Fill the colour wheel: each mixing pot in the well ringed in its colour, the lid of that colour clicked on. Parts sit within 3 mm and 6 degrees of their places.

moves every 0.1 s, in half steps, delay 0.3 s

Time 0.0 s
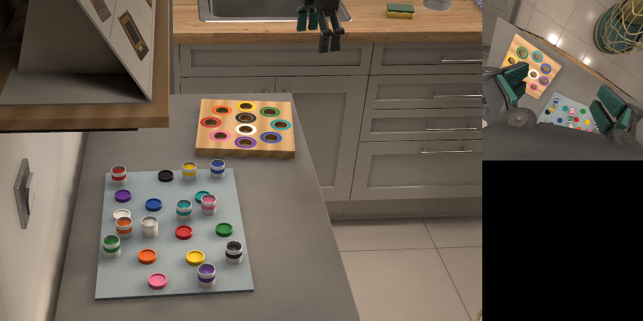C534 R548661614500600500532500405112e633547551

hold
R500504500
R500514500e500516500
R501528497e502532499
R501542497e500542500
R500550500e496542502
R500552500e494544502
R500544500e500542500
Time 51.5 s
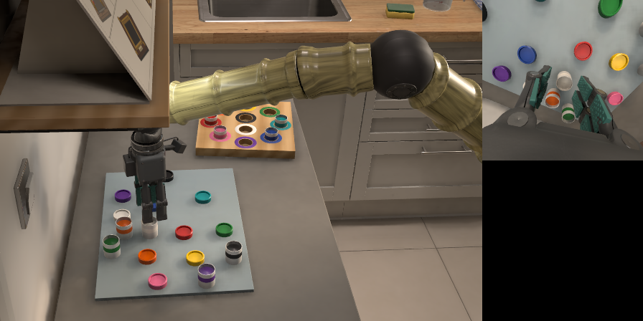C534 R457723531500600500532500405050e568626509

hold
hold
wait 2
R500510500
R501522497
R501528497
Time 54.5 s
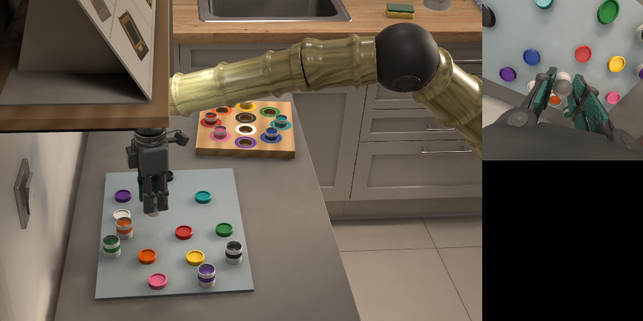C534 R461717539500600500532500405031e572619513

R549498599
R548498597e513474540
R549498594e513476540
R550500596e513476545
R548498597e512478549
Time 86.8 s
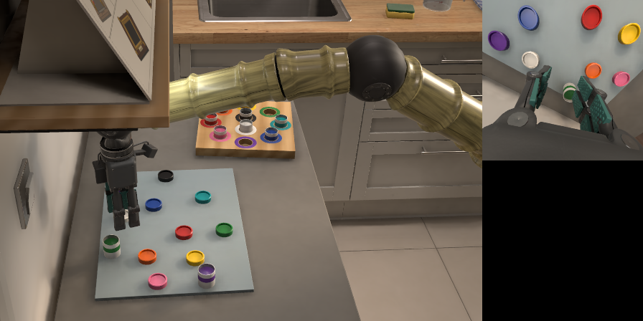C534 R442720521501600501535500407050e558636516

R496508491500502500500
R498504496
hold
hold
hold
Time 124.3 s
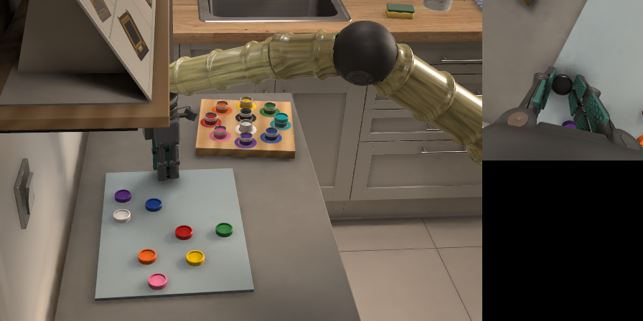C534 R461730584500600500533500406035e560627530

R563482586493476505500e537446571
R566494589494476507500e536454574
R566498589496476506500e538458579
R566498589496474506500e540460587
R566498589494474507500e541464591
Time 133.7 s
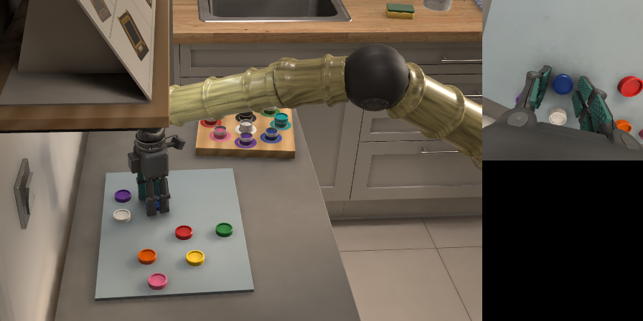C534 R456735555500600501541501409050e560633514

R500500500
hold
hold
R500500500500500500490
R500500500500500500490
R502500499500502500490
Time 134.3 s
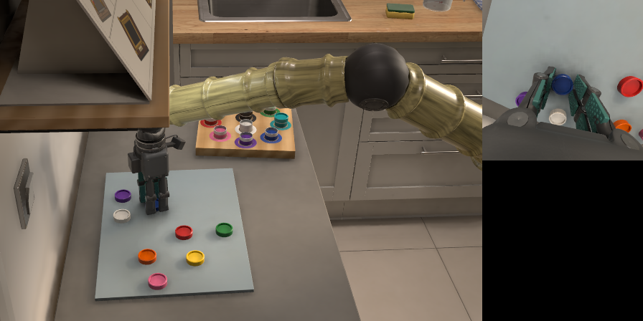C534 R456735555500600501541501409036e560633514

Re500504496
hold
hold
hold
hold
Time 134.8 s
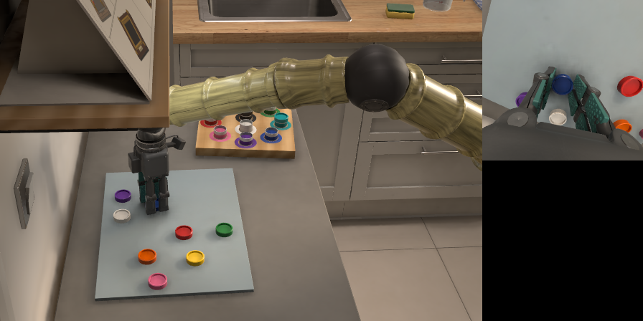C534 R456735555500600501540501408035e560634513

R500500500
hold
R500502500
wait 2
R500484500
R503466503
R511442511498500501500e519470503
R524434520497500503500e528458505
R541440541498498505500e539444514
R560458559498500505500e543442519
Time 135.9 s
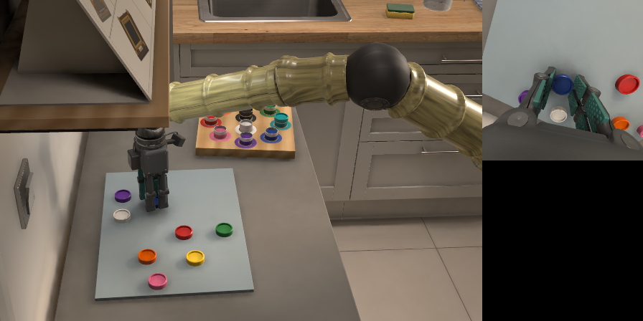C534 R457729556500600500540500408035e563631514

R571476570498500505500e541442524
R575490573498500505500e539448529
R575498573498500505500e536452534
R573500575498500505500e534454538
R573498575498500505500e533454542
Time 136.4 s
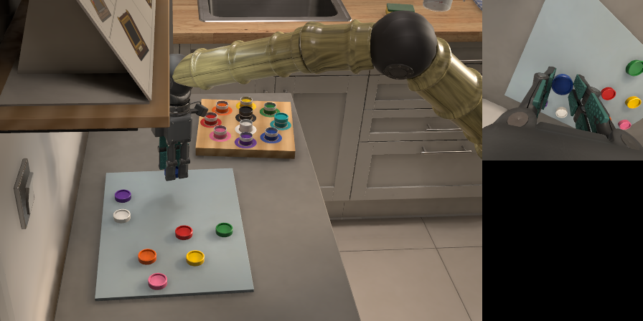C534 R471719569494600498540501409035e574615519

R574498573498500505500e535456546
R574498573498500505500e536460550
R574498573498500505500e537462552
R574500573498500505500e537464556
R574500573498500505500e539464560
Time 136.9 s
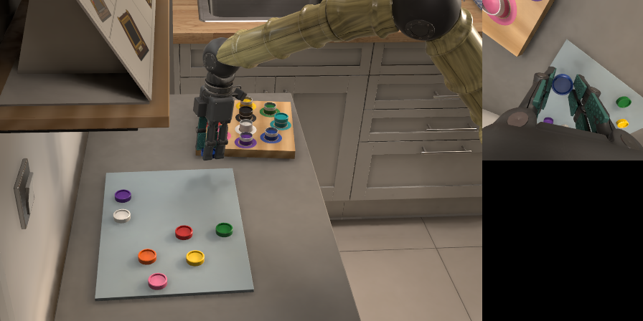C534 R491719590488599495541500409035e584602532

R574498573498500505500e539466561
R574498571498500505500e540468563
R570500568497500503500e540474563
R564500564497500503500e536478559
R555504553499500503500
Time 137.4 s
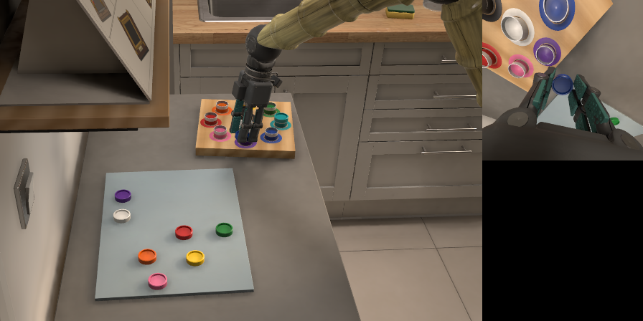C534 R513719611481598492541500409035e595592549

R544506542499502503500
R529508527501500502500
R519510520501500502500
R510508509
R503506503
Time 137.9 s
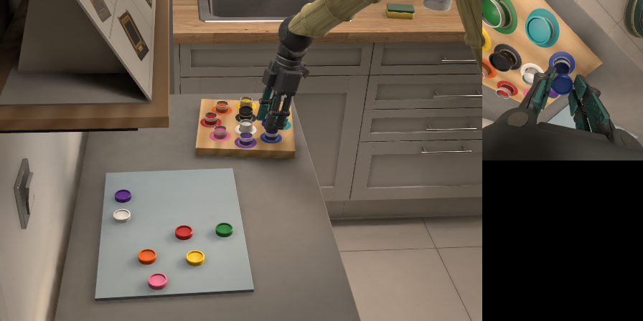C534 R526720624478597490540500408035e603588563

hold
hold
hold
hold
hold
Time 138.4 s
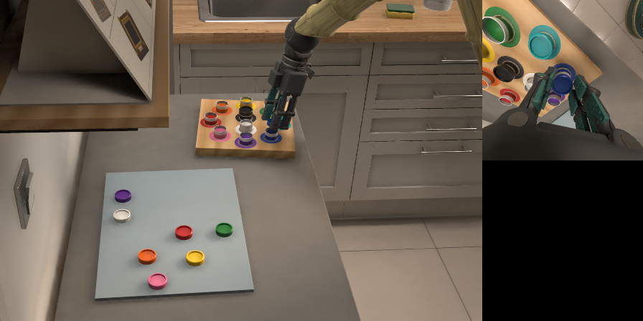C534 R528722626478597491540500408035e603588565

R499512498
R495524498
R490520498
R490508498501500497500
R493500494506500489500e460520452
R493502494512500477500
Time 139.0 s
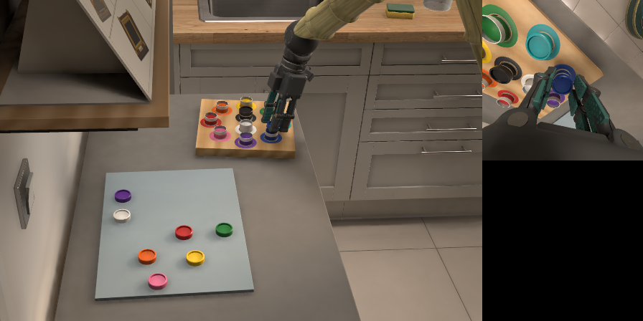C534 R526726626478597490540500408035e602589567

R491506495513500470500
R495508498512500471500
R497512499508500483500
R502516499
R503524501
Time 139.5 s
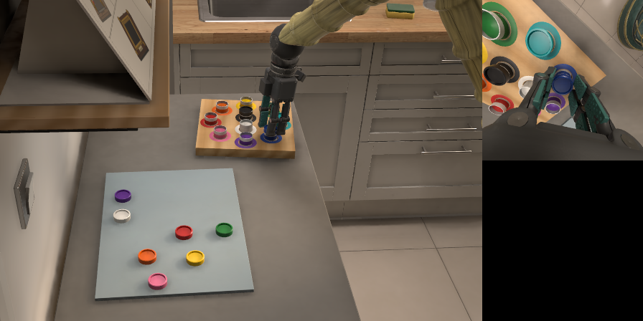C534 R525726625498600499540500408035e587598549

R503528503
R503526501
hold
hold
hold
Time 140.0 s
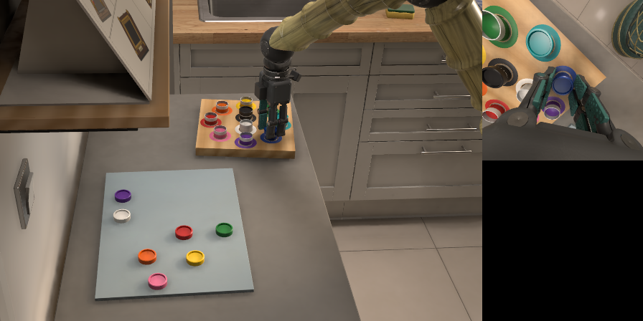C534 R525728625499600501541501409035e585599548

R503510501
R503502501499500498515
R503500501
hold
R499496498
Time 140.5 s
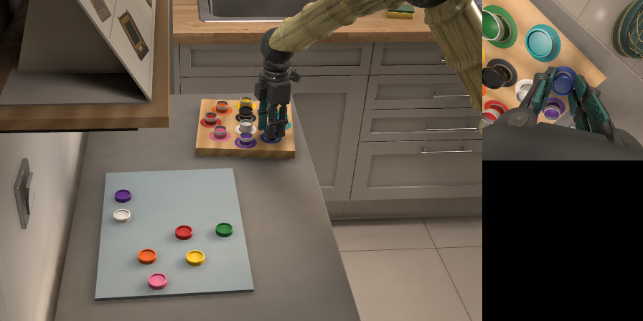C534 R525728625500600500540501409040e585599548

R499496498e495502493
R500492500
R501486497
R499474487
R493464475
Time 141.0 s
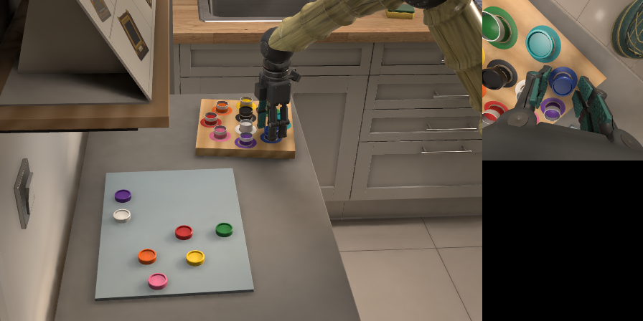C534 R525727625500600501540501409050e585599548

R485468450500502500500
R477478427e510502437
R472488410500502500500e506508428
R469494402500502500500e506510428
R470498400500504500500e507512430
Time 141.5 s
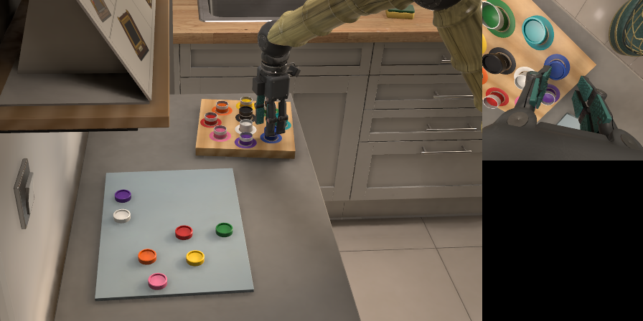C534 R522720615500600501540501408050e588598538

R471500401e508514431
R468500400498502501500e509516435
R468498400498502501500e510516437
R470500400498502501500e511518439
R470500400498504501500e511518439
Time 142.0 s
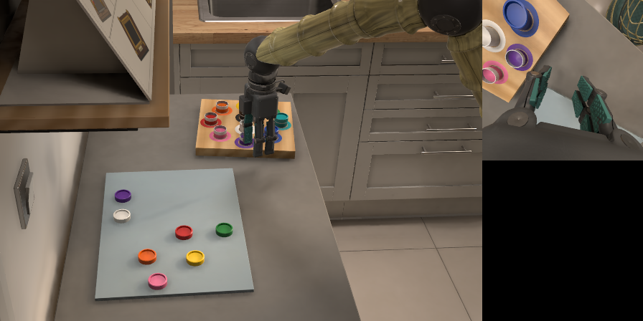C534 R514720588500600501537501407050e590602518

R471500401e516508461
R469500402500502500500e521488498
R470498404500502500500e520482511
R470500404498502501500e514486512
R471506406498502501500e507490512
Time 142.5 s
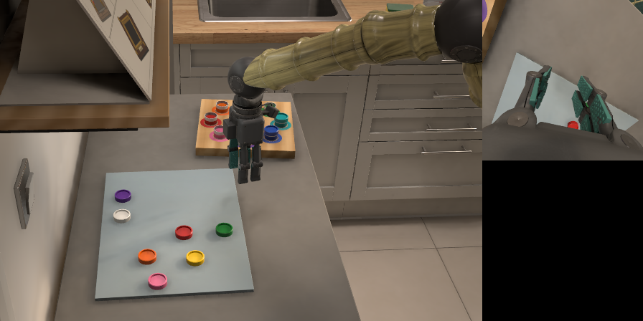C534 R505720561500600501535501406050e595604505

R475512415498502501500e499496509
R480520437498502501500e491506499
R487530453e484508504
R493532473e485502515
R497526488498502501500e487500521
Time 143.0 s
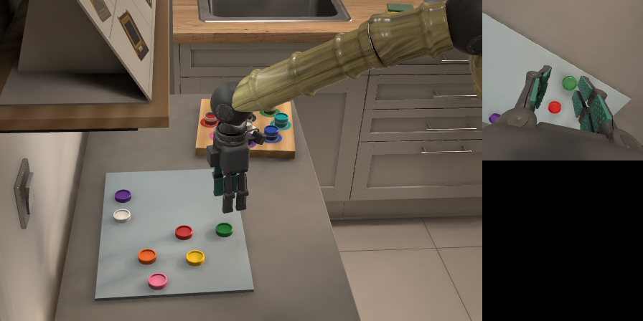C534 R498722538500600501533501406050e596603506

R500516496e491500515
R500508500
R500504500
hold
hold
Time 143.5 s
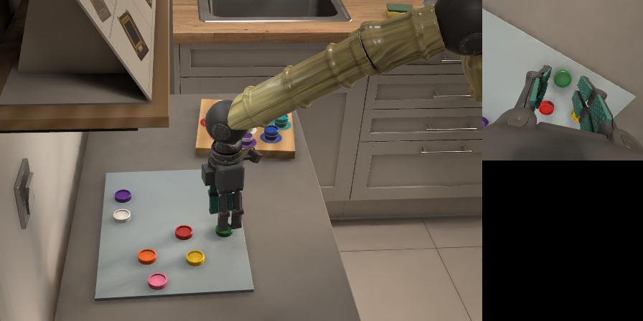C534 R497728535500600500532500405050e593603509

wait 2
R500508500
R500520500
R502526499
R502526499
R500520500
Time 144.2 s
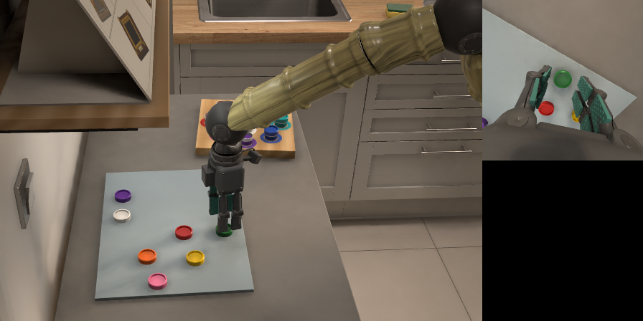C534 R497731535500600500532500405050e592604509

R500514500
hold
hold
R500498500500500500486
R500500500
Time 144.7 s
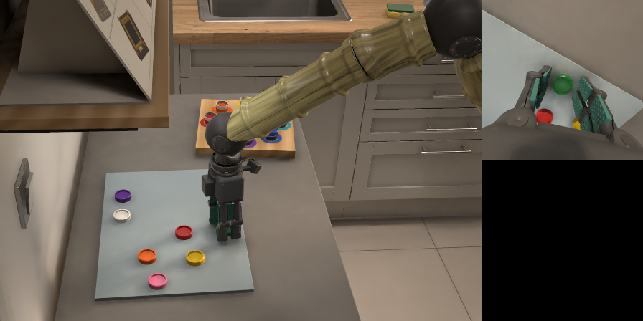C534 R497736535500600500532500405050e590606509

R500502500
hold
hold
hold
R500498500500500500464
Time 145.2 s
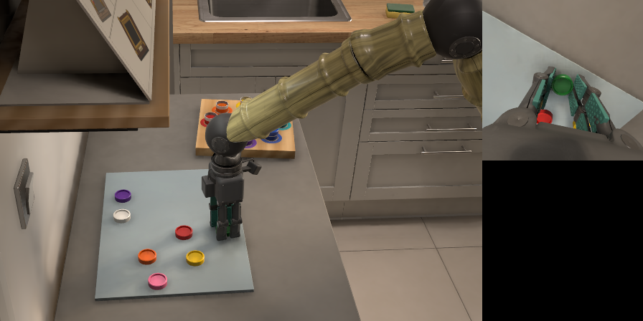C534 R497736535500600500532500405036e589606509

hold
hold
hold
hold
hold
R500482500
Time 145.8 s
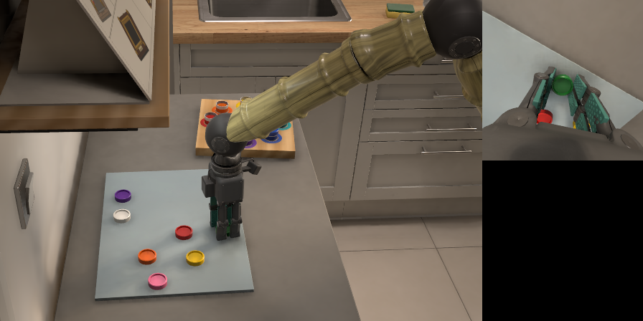C534 R497736535500600500532500405035e589606509

R502462504
R506442515501500502500
R509434531499500503500e534470514
R514442559497500503500e529468533
R521460585498500505500
R525478600498500505500
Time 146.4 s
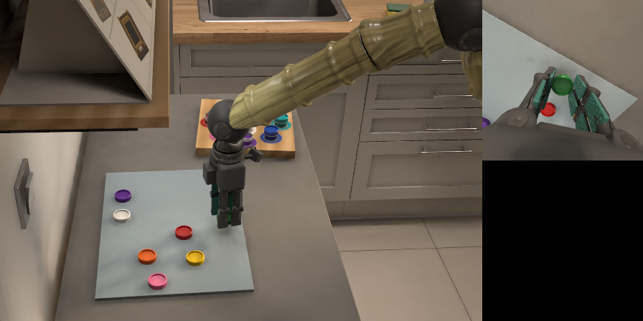C534 R498723539498600500532500405035e595601511

R527492604500500504500
R526500602500500504500
R525500605500500504500e505482567
R528500606500500504500e507484567
R527498604500500504500e508484570
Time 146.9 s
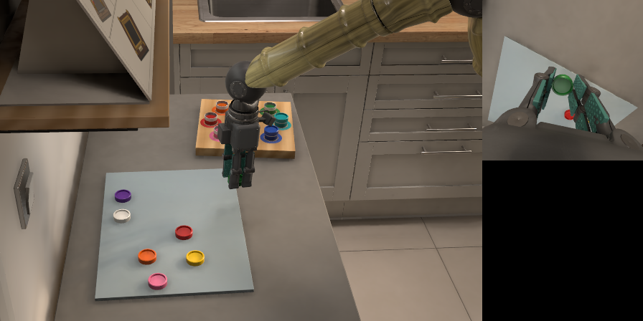C534 R505719567493600497532500405035e599593529

R527500604500500504500e510486574
R525498605499500507500e511488576
R527500604499500507500e513490577
R527498604500500504500
R527500604500500504500
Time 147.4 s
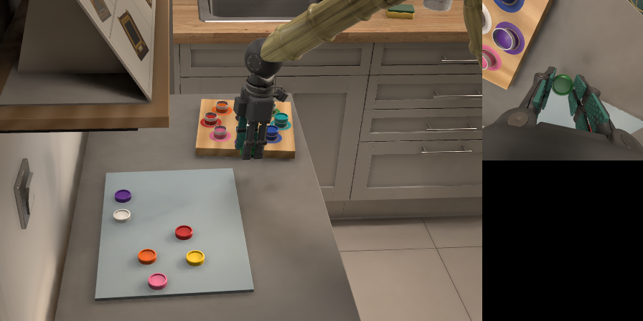C534 R512719596488599495532500405035e602589550

R526500602500500504500
R527500604500500504500
R525498605499500507500
R524498603e509508557
R526500602500502504500e486512523
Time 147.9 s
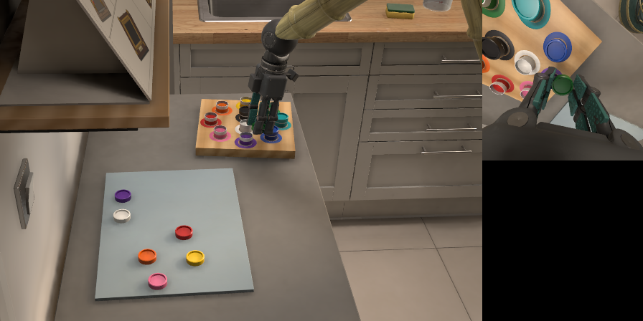C534 R519719624483598494533500405035e607588573

R523500595500502504500e469516504
R522500588500500504500e461518499
R520502576500500504500e467518503
R515506561e485514522
R511508541501500502500e498510527
